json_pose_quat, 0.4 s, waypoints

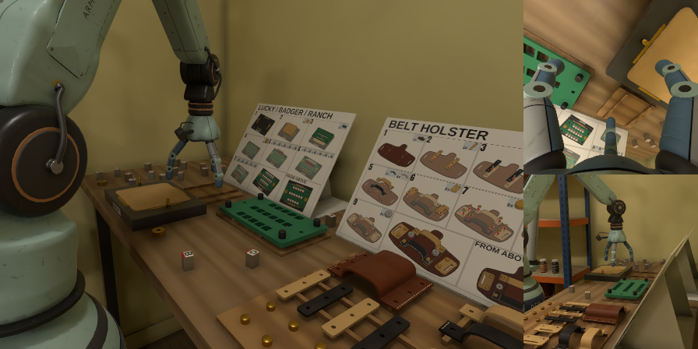R 342 277 110, -1 3 -100, -8 100 3, 135, tips 0 -78 147, 66 38 147, -63 36 147. Base. Camera -19 -447 337, 59 76 -27, 80 -60 3
{"arm": {"position": [0.342, 0.277, 0.110], "rotation": [0.003, 0.038, -0.999, -0.014], "gripper": 0.135, "thumb": [0.000, -0.078, 0.147], "index": [0.066, 0.038, 0.147], "middle": [-0.063, 0.036, 0.147]}, "base": [0.000, 0.000, 0.000]}

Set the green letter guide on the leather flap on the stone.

{"arm": {"position": [0.404, 0.179, 0.110], "rotation": [0.002, 0.018, -1.000, -0.005], "gripper": 0.106, "thumb": [0.000, -0.065, 0.147], "index": [0.049, 0.028, 0.147], "middle": [-0.052, 0.031, 0.147]}}
